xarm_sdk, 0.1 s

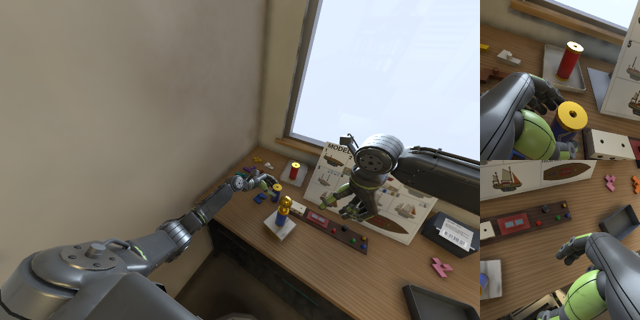R 472 -85 259, -22 41 -89, 43 -77 -47, 75, tips 15 2 124, 24 92 126, 6 92 125, -10 40 66, -21 40 60. L 626 121 80, 16 -80 -58, -98 -19 0, 51, tips 15 -15 124, 21 -81 125, 4 -82 125, -12 -83 121, -28 -85 109. Base. Head 27 39. Camera 101 39 679, 69 35 -64, 45 -89 0
right.set_servo_cartesian([472.2, -84.7, 259.3, -152.3, -0.4, 29.0])
right.set_gripper_position(666)
right.move_thumb(14.9, 1.7, 124.4)
right.move_index(23.9, 92.0, 125.5)
right.move_middle(6.2, 91.9, 125.4)
right.move_ring(-9.6, 40.2, 66.0)
right.move_little(-20.9, 39.6, 59.5)
left.set_servo_cartesian([625.6, 120.7, 80.3, -179.9, -54.8, -78.9])
left.set_gripper_position(456)
left.move_thumb(15.3, -15.4, 124.4)
left.move_index(21.1, -81.4, 125.4)
left.move_middle(4.5, -82.4, 125.0)
left.move_ring(-12.4, -83.2, 121.5)
left.move_little(-27.5, -84.7, 109.3)
base.move(0.0, 0.0, 0.0)
head.move(27.0, 39.4)

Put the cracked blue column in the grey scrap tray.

right.set_servo_cartesian([472.1, -84.6, 259.4, -152.3, -0.4, 29.0])
right.set_gripper_position(667)
right.move_thumb(15.1, 1.0, 124.7)
right.move_index(23.9, 92.5, 125.2)
right.move_middle(6.1, 92.3, 125.5)
right.move_ring(-9.6, 40.2, 66.1)
right.move_little(-20.7, 39.6, 59.5)
left.set_servo_cartesian([625.6, 119.3, 77.8, -179.8, -54.7, -78.9])
left.set_gripper_position(499)
left.move_thumb(15.3, -10.9, 124.4)
left.move_index(21.2, -82.2, 124.6)
left.move_middle(4.4, -81.9, 124.9)
left.move_ring(-12.4, -83.0, 121.4)
left.move_little(-27.6, -84.7, 109.3)
head.move(26.8, 39.4)
